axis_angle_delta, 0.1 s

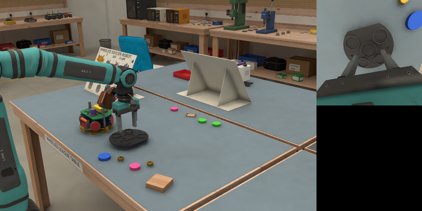R 553 40 74, 0 0 -100, -99 -10 0, 66. Base. Camera -100 -1189 670, 52 78 -34, 82 -57 -4

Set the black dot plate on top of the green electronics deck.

position: 0.1 0.1 -2.9; rotation: -0.49 -0.11 0.86 1.0
